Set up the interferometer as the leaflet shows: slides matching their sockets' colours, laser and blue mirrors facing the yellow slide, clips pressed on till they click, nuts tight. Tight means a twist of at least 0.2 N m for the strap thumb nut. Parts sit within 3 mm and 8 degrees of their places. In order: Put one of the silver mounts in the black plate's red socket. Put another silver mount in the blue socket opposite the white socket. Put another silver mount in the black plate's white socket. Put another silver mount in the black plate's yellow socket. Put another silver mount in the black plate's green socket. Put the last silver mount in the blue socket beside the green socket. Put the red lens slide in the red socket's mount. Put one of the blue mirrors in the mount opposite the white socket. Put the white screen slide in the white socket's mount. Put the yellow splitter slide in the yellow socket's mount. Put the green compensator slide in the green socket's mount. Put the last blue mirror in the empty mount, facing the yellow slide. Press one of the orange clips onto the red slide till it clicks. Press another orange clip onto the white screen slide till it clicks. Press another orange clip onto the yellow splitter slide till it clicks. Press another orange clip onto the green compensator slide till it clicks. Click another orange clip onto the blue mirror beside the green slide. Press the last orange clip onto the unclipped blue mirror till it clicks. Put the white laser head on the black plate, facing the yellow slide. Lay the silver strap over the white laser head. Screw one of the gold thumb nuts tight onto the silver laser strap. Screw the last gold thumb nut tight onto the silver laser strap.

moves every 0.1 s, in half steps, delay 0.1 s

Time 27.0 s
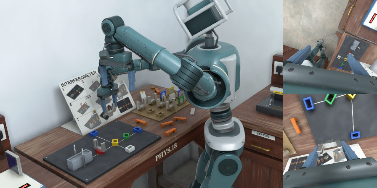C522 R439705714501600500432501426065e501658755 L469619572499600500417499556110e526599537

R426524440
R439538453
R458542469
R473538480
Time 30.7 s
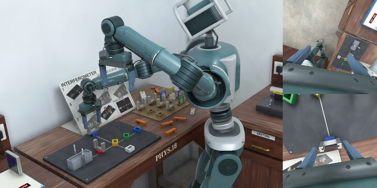C522 R420715699500600500433500426078e489657728 L468619572499600500417499556110e526599537

R568470585
R575488594
R581498596
R581500598
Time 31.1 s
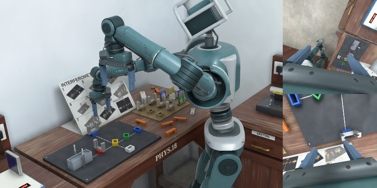C522 R433708715499600500433499426078e499658753 L469619572499600500417499556110e526599537

R581502598
R581502598
R581502598
R581502598
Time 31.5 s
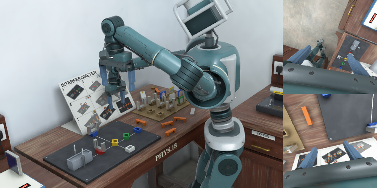C522 R451708736499600500433499426078e517657773 L469619572499600500417499556110e526599537

R579502598
R577502596
R572510586
R563520575
